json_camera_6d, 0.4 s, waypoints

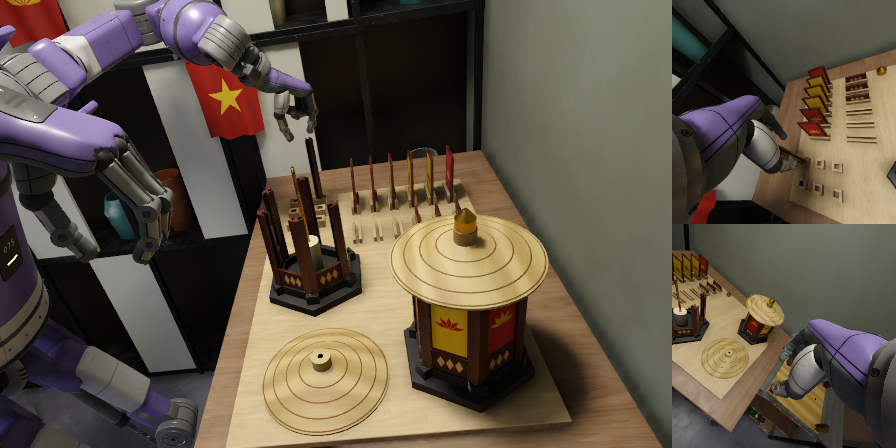R -179 13 380, 14 83 54, 98 -21 7, 34, tips 15 22 124, 21 72 125, 4 71 125, -12 72 122. L -73 -187 944, 12 81 57, -81 42 -42, 18, tips 15 -23 125, 15 -70 126, 6 -43 74, -10 -40 66. Base. Camera 564, -15 -83 -54
{"right": {"position": [-0.179, 0.013, 0.380], "rotation": [-0.169, -0.515, 0.840, 0.975, -0.211, 0.066], "gripper": 0.034, "thumb": [0.015, 0.022, 0.124], "index": [0.021, 0.072, 0.125], "middle": [0.004, 0.071, 0.125], "ring": [-0.012, 0.072, 0.122]}, "left": {"position": [-0.073, -0.187, 0.944], "rotation": [0.579, 0.409, -0.705, -0.806, 0.418, -0.419], "gripper": 0.018, "thumb": [0.015, -0.023, 0.125], "index": [0.015, -0.070, 0.126], "middle": [0.006, -0.043, 0.074], "ring": [-0.010, -0.040, 0.066]}, "base": [0.000, 0.000, 0.000]}

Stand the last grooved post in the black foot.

{"right": {"position": [-0.179, 0.013, 0.380], "rotation": [-0.168, -0.514, 0.841, 0.975, -0.211, 0.066], "gripper": 0.035, "thumb": [0.015, 0.022, 0.124], "index": [0.021, 0.072, 0.125], "middle": [0.004, 0.072, 0.125], "ring": [-0.012, 0.072, 0.122]}, "left": {"position": [-0.064, -0.202, 1.014], "rotation": [0.501, 0.415, -0.760, -0.854, 0.381, -0.354], "gripper": 0.018, "thumb": [0.015, -0.023, 0.125], "index": [0.015, -0.070, 0.126], "middle": [0.006, -0.043, 0.073], "ring": [-0.010, -0.040, 0.065]}, "base": [0.000, 0.000, 0.000]}
